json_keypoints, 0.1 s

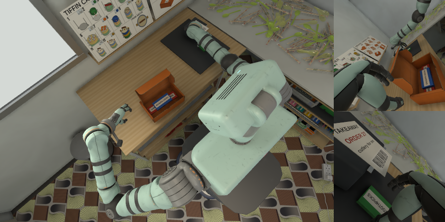R 584 -467 815, 0 0 -100, -15 -99 0, 71, tips 13 -3 104, 18 80 106, 3 81 105. L 437 219 1010, 15 -31 -94, -40 85 -35, 36, tips 12 -15 104, 18 -63 105, 3 -64 105. Base. Camera 68 208 1764, 32 -17 -93, -66 -74 -9
{"right": {"points": [583.9, -467.7, 935.1, 590.2, -422.6, 815.1, 577.0, -512.4, 815.0], "thumb": [12.7, -2.6, 104.4], "index": [18.2, 80.3, 105.7], "middle": [3.1, 81.3, 105.3]}, "left": {"points": [419.3, 256.2, 1123.1, 426.0, 242.6, 1000.8, 448.4, 195.1, 1020.1], "thumb": [12.4, -15.0, 104.3], "index": [18.2, -63.3, 105.0], "middle": [3.0, -63.7, 105.2]}, "base": [0.0, 0.0, 0.000]}

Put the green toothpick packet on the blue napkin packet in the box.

{"right": {"points": [581.6, -471.2, 918.3, 588.2, -426.1, 798.3, 574.9, -516.1, 798.2], "thumb": [12.8, -3.1, 104.4], "index": [18.1, 80.4, 105.6], "middle": [3.1, 81.4, 105.3]}, "left": {"points": [419.1, 256.2, 1123.2, 425.8, 242.6, 1000.8, 448.3, 194.9, 1020.3], "thumb": [12.5, -15.1, 104.3], "middle": [3.0, -63.0, 105.1]}, "base": [0.1, 0.1, 0.000]}
